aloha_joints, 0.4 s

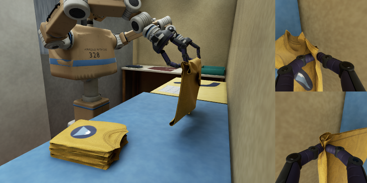R joints 117 19 -110 76 -55 -18 -35, 664 -197 1126, 80 1 -60, -60 -1 -80, 1, tips 0 -2 144, 0 15 144. L joints 119 23 -113 80 -55 -18 -33, 658 224 1126, 80 1 -61, 61 1 80, 0, tips 0 -2 144, 0 -18 144. Torso joints 497. Base. Camera 797 -834 1169, -44 86 -26, 89 46 2
[2.080, 0.395, -1.967, 1.391, -0.954, -0.307, -0.575, 0.00, 0.000, -0.002, 0.144, 0.000, -0.018, 0.144, 2.042, 0.337, -1.916, 1.323, -0.963, -0.311, -0.614, 0.00, 0.000, -0.002, 0.144, 0.000, 0.015, 0.144, 0.497, 0.000, 0.000, 0.000]

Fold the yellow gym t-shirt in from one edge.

[1.980, 0.522, -1.962, 2.032, -1.206, -0.446, -0.084, 0.00, 0.000, -0.027, 0.126, 0.000, 0.019, 0.122, 1.953, 0.481, -1.928, 1.990, -1.206, -0.447, -0.110, 0.00, 0.000, 0.024, 0.126, 0.000, -0.024, 0.120, 0.498, 0.000, 0.000, 0.000]
